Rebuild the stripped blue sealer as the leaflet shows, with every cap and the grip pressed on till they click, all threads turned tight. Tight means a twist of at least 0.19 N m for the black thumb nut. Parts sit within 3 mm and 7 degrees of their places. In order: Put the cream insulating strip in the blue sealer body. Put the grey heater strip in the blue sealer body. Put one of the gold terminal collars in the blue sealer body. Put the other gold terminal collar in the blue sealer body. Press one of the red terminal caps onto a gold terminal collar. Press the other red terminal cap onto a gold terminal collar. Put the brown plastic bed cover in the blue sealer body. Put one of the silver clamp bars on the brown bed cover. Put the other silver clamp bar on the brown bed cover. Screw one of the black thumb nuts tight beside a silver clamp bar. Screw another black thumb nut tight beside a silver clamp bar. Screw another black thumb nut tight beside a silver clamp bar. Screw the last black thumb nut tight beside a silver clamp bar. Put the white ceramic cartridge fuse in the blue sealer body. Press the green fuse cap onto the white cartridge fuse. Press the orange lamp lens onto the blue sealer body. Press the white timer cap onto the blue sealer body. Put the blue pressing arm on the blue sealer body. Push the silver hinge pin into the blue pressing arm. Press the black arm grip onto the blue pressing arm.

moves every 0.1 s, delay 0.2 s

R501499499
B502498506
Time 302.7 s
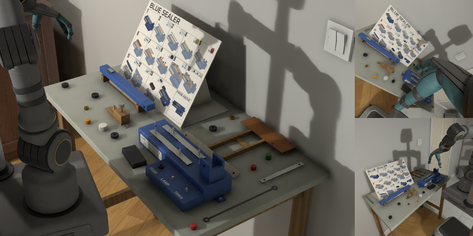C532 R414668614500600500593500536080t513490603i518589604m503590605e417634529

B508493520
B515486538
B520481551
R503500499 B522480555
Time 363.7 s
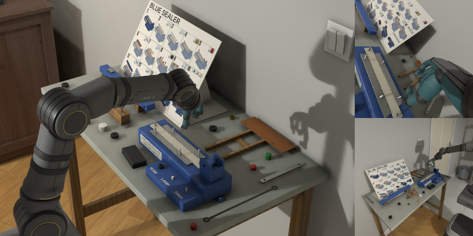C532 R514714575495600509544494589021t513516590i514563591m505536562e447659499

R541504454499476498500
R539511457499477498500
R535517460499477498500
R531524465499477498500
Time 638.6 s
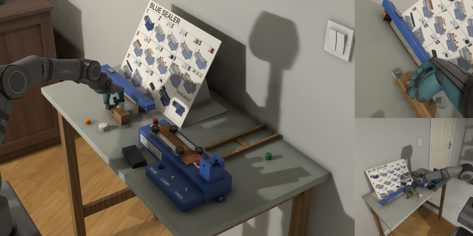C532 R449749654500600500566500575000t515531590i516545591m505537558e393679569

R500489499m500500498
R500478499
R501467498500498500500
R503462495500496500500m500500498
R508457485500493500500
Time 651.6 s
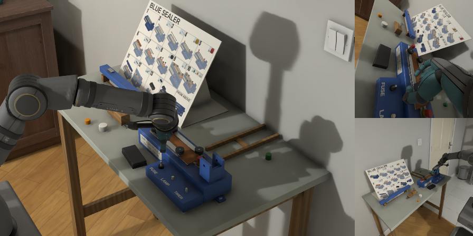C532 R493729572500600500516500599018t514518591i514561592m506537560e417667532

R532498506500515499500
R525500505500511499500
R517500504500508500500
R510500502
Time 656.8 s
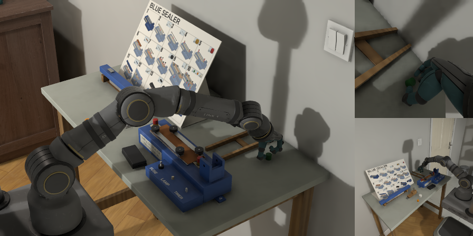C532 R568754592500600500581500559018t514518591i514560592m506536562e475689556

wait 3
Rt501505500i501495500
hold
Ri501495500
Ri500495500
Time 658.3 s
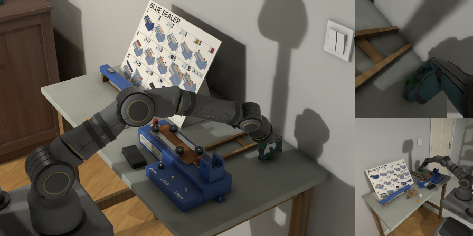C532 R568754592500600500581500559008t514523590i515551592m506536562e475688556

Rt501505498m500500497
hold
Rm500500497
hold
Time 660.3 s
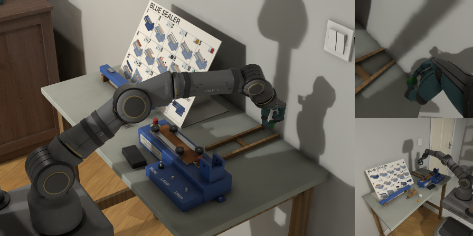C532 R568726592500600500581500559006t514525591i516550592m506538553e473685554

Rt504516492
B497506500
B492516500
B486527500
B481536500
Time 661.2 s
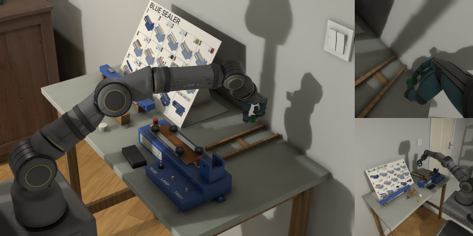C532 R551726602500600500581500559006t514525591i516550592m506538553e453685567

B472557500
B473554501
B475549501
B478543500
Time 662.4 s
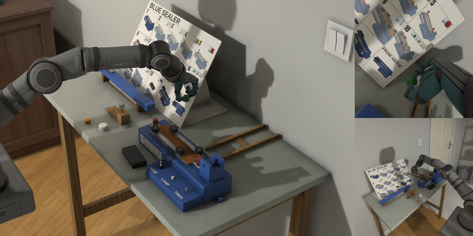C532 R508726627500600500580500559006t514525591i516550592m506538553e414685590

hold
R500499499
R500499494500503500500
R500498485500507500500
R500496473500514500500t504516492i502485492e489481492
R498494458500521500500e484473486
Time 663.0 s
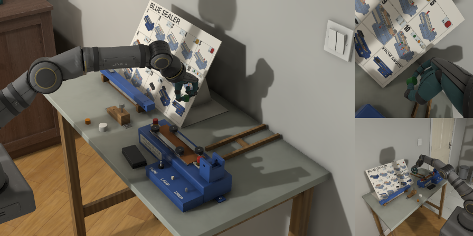C532 R508726627500600500581500559006t514525591i516550592m506538553e413684590

R494491443500530500500e477467481
R488488431500536500500e471464477
R482487426500539500500e468465475
R477486427500540500500e468469475
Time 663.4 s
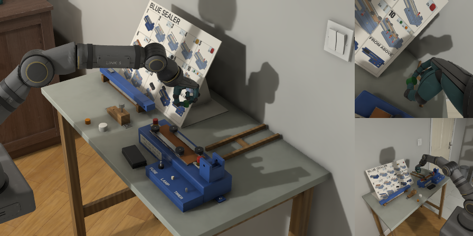C532 R508724614500600500592500539006t515525591i516550592m506538553e408676586

R473485432499538500500e469474476
R471484438499536500500e471479478
R471483444499533500500e473483480
R473484451499529500500e476486483
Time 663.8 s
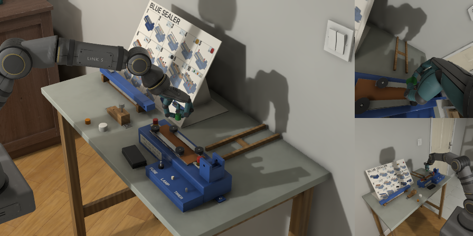C532 R501720590500600501600500495006t515525591i516550592m506538553e398665577

R478486463499522500500e482490487
R485490477499514500500
R493495489
hold
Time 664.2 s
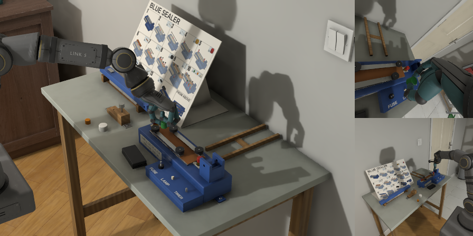C532 R491714572501600500591499459006t515525591i516550592m506538553e388659570

R500500499500501501500
hold
hold
R500510500
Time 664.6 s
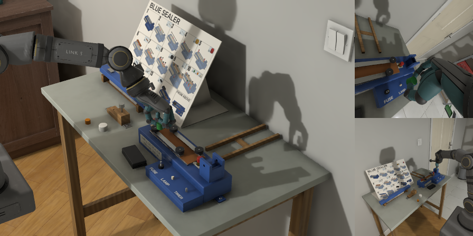C532 R490713570500600500589500455006t515525591i516550592m506538553e387659570

R500523500
R501539500
R501550500
R500553500
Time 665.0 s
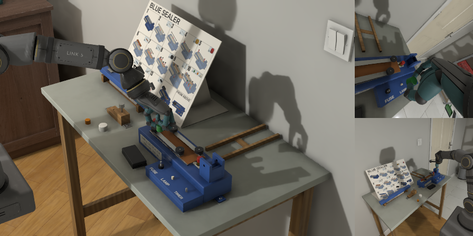C532 R490718570500600500589500455006t515525591i516550592m506538553e388659570

R500549500t504516492i502485491
R500537500
R500525500
R500513500
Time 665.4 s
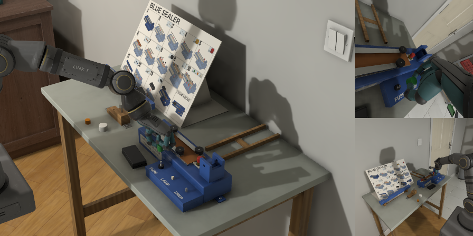C532 R490735570500600500589500455006t516525591i516550592m506538553e393661572

R500506500
hold
hold
hold
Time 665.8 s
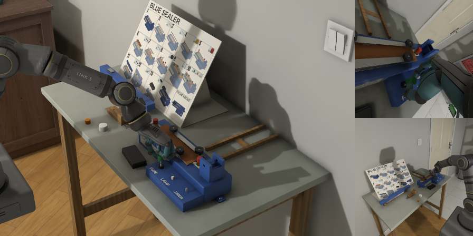C532 R490740570500600500589500455006t517525591i516550592m506538553e394662572

R500500498
R500501497
R501503497
R501504498
R501505500
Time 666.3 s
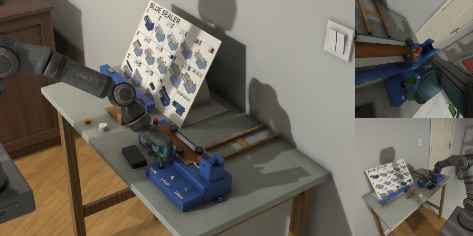C532 R490740569500600500589500455006t517525591i516550592m506538553e394662572

R500506500
R500507500
R500508500
hold
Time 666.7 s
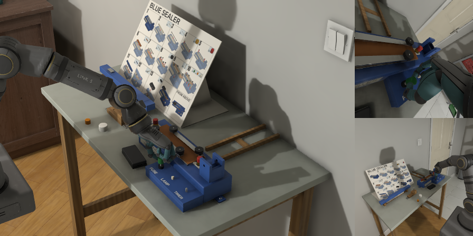C532 R490741569500600500589500455006t517525591i516550592m506538553e394662572

R500502500
hold
hold
hold
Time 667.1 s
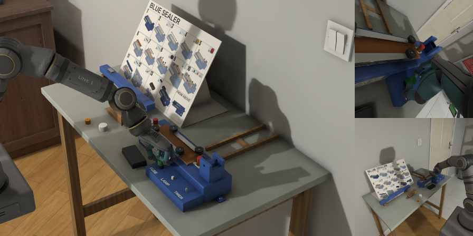C532 R490743569500600500589500455006t517525591i516550592m506538553e395663573

hold
Rt501509496i500492495
R501501500t501500500i500499500
R501500500t500499500i501501500
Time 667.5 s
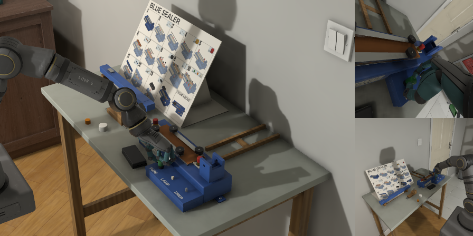C532 R490744569500600500589500455006t517525591i516549592m506538553e395663573

R500499500t500498500i501502500
R500496500t499497500i500502500
R500493500t499497500i500503500
R500490500t498495499i499508499m500499503
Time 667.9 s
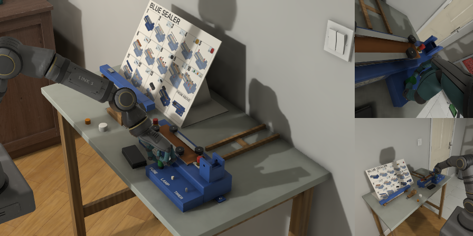C532 R490744569500600500589500455009t517523591i516551593m506538553e395663573

R500489500t498497499i499506499m500499506
R500491500t498500500i498504499m500499506
Rm499500505
Rm499500504
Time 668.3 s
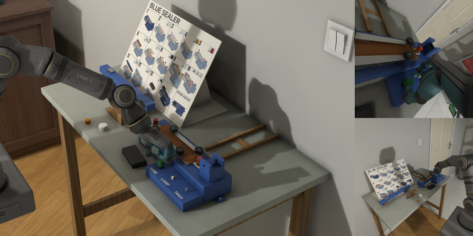C532 R490740569500600500589500455016t515518590i515558592m506537557e394662572

hold
hold
R501501500t500505500i500495500
hold
R501502500i500495500
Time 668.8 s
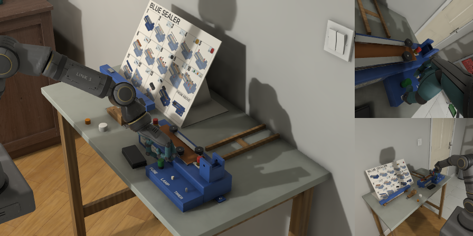C532 R490740569500600500589500455015t514520591i514559592m505536562e393662572

Ri500495500
R500502501t500502500i500495500
Ri501495500
R500502501t500503500i501495500
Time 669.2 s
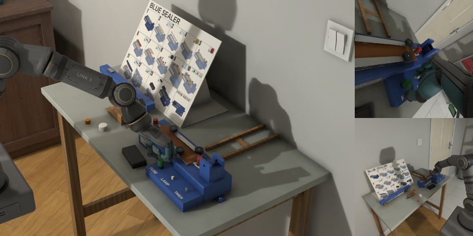C532 R490740569500600500589500455007t514525591i515553592m505536562e394662572

R501502501i501495500
R501504501t500503500i500495500
R501505500t500504499i500495499
R500508500t500504500
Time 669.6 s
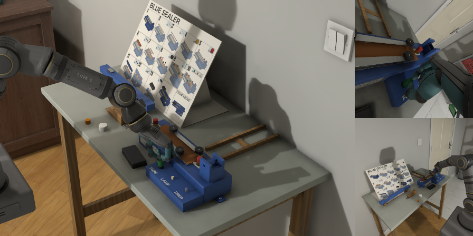C532 R490741570500600500589500455002t514527591i516547592m505536562e394662572

R500511500t500504500
R500513500
R500515500t501502501
R500515501
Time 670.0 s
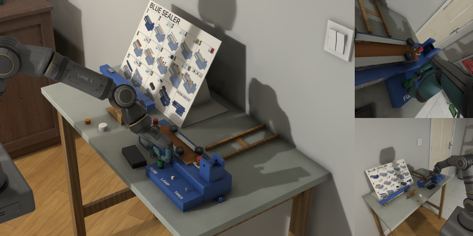C532 R490742570501600500589499455000t514533589i516542590m505536562e395662573

hold
R500509500t501502502
R500503500i499503502
R500499500
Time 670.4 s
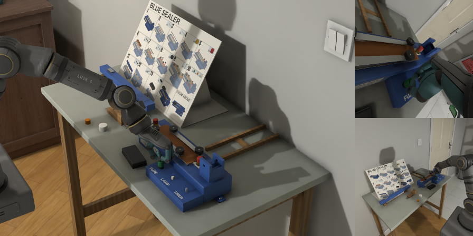C532 R490742570501600500589499455000t514533589i516543589m505536562e395663573

R500495500t500502501
R501495500t501498501
Rt501504497i501495498m500500499
Rt502510494i502489494m500500497
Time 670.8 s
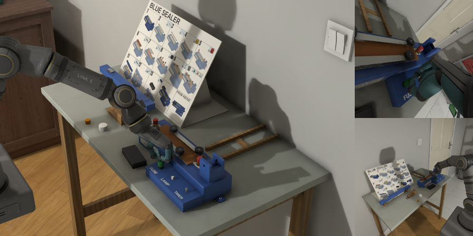C532 R490741570500600500589500455000t514535590i516545591m505537562e394662572

R500499500t502514491i503487491
Ri502488492m500500497
Ri502488492m500500497
R499497502t502511493i502490494m500500498
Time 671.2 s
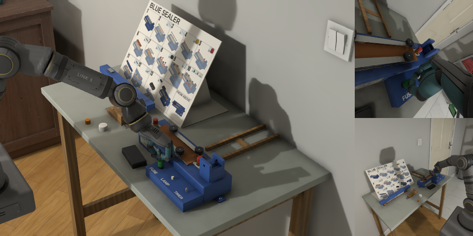C532 R490740570500600500589500455000t515535590i516543590m505537560e394662572

R496492505t501500498i500501498m500500501
R488489514t499487502i498514501m500499503
R478490525500499500500t499482502i498518501m500499503
R468494536i498515502m500500503
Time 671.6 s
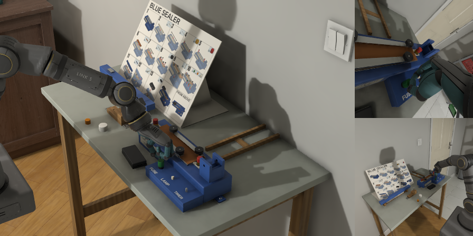C532 R490739570500600500589500455000t515535589i516543590m505537558e393662572

R461497545
R456499549500499500500t500497499m500501502
R454500551t500500499
R454500551
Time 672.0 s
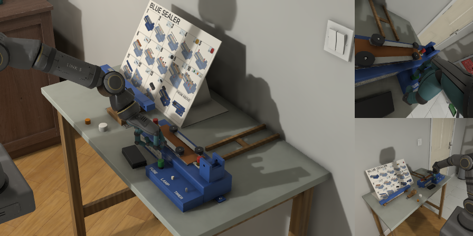C532 R480737581500600500590500456017t514518591i514561592m505536561e385658574

R454500551500499501500
R454500551
R454500551
R454500552500499500500
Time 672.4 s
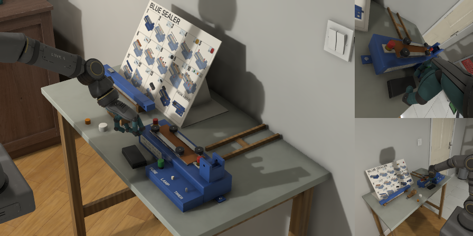C532 R464737598501600500590499457018t514518590i514561592m505537562e377656574

R455500552
R455502551
R455505551500499501500
R457510548
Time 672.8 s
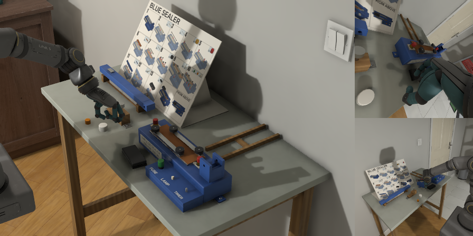C532 R448737616501600500591499458018t514518590i514561592m505537563e373656575

R463517542
R472521531501499501500
R484522519
R492517509
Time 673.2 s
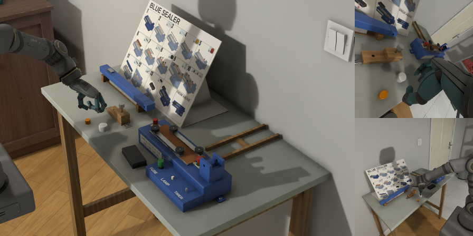C532 R433740632500600499591499458018t514518590i514561592m505537563e373657581

R497510503
R500504501500500500500
R501501500
hold
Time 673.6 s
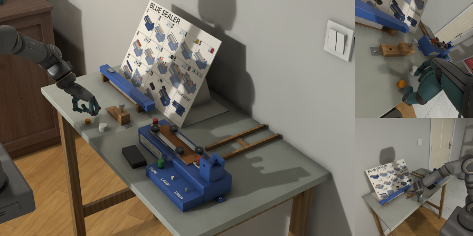C532 R429746637500600500591500459018t514518590i514561592m505537563e375658585

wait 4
R501499499
hold
hold
R501500499
hold
hold
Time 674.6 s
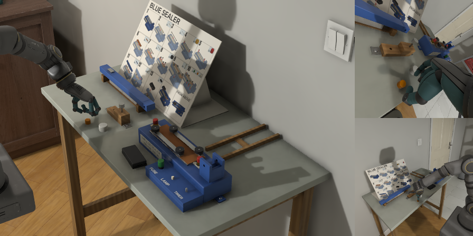C532 R429746637500600500591500459018t514518590i514561592m505537563e376658585

R501509502
R502518504
R502523505e513507512
R502521503
R501514501
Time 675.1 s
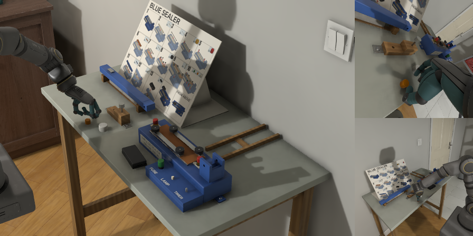C532 R429750638500600500591500459018t514518590i514561592m505537563e377659586

hold
hold
hold
hold
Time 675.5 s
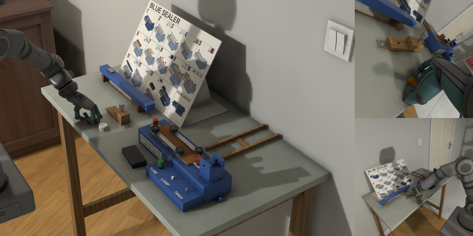C532 R429754639500600500591500459018t514518590i514561592m505537563e380660589

Rt501505500i501495500
hold
Ri500495500
Ri500495500
Ri500495500
Rt500501500i501495500
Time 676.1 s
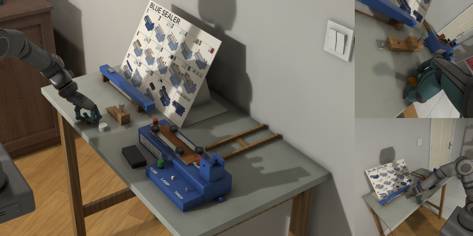C532 R429754639500600500591500459011t514523590i515557592m505537563e380660589

Rt500502500i501495500
hold
Rt500501499i500498498m500500499
Rt500503498i500496497m500500497
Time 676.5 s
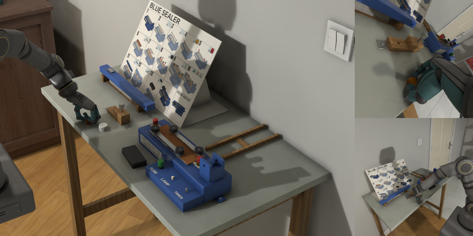C532 R429754639500600500591500459008t514524591i515552592m505537562e380660589

Rt500505498
Rt501506498i501495498m500500497
Rm500500497
Ri501494498
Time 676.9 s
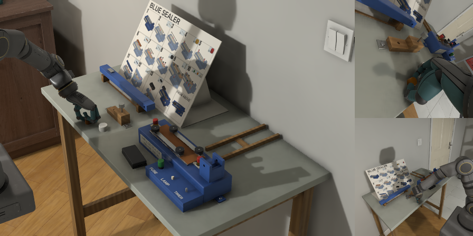C532 R429754639500600500591500459006t514525590i515551591m505537560e380660589

Rm500500497
hold
hold
R501489499t501509496i502491495m500500498
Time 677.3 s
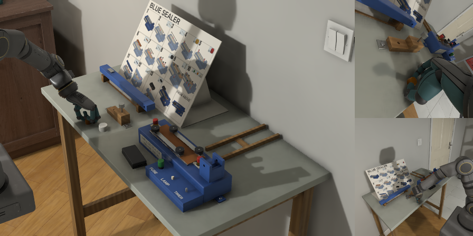C532 R429754639500600500591500459006t515525590i515551592m505537557e380660589

R503477497500501500500t501514494i503486492
R509463490500502500500t501514493i503485491m500501498
R516457481500503500500t501515493
R526460469500505500500i503485491
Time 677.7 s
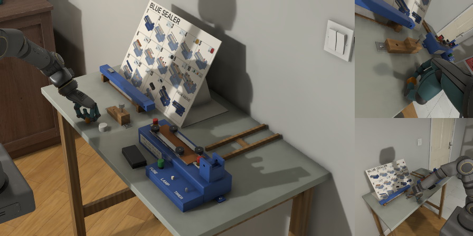C532 R430751639500600500591500459006t515525590i515550592m505537554e379660588

R534467459500506500500m500500499
R540478452500506500500
R543486449500506500500
R544492447499505500500
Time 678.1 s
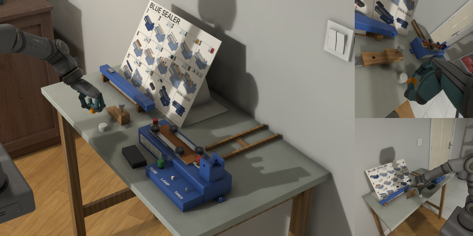C532 R437738630500600500589500454006t515525590i516550592m505538553e374657580

R544496447499505500500
R544498447500505500500
R544499447500505500500
R545499447500504500500
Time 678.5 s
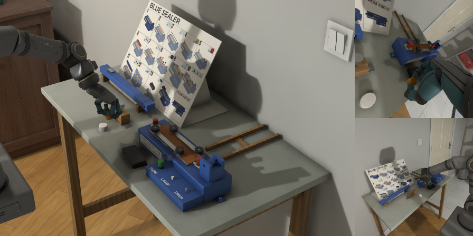C532 R452734612500600500586500449006t514525590i516550592m505538553e374656576

R545500446500504499500
R545500446500504499500
R544500446500505499500
R544500447500505500500
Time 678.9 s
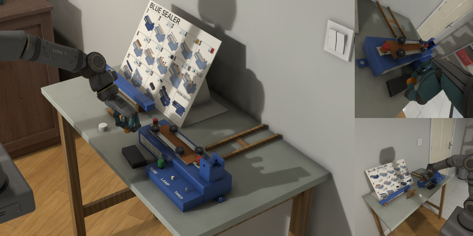C532 R467734595499600500583501444006t514525590i516550592m505538553e379657575

R544500447500505500500
R544502448500505499500
R543505448499505499500
R538511454499505499500
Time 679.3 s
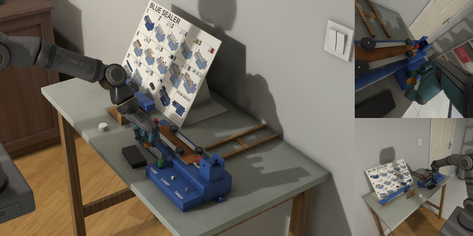C532 R482734577499600501580501440006t514525590i516550592m505538553e388660574

R532517462t503516492
R521521475500503499500
R511521486
R504515495
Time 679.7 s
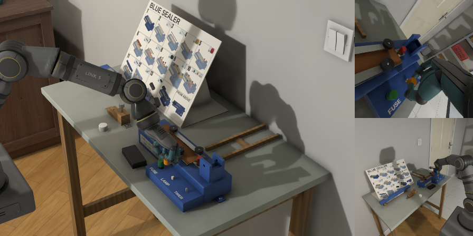C532 R496737561500600500576500435006t515525590i516550592m505538553e400666572

hold
R500502500500500500500
hold
R500500500
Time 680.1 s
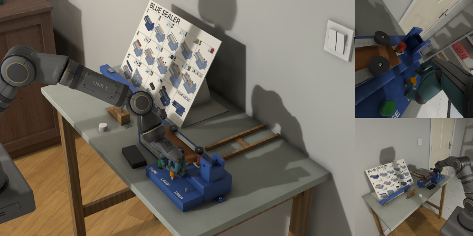C532 R499743557500600500575500434006t516526590i516550592m505538553e403668572

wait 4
R500500501
hold
hold
hold
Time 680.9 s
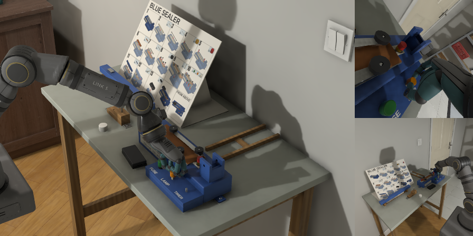C532 R499743557500600500575500434006t516526590i516550592m505538553e404668572

R499500500
R498500500
R498501500
R499502500
R500503500
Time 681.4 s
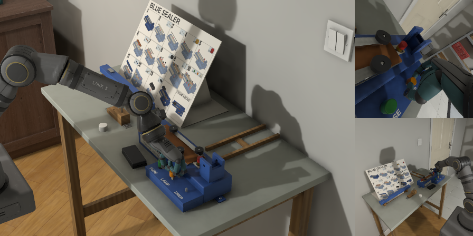C532 R498743557500600500575500434006t516526590i516550592m505538553e403668572

R500504500
R500505500
R500505500
hold
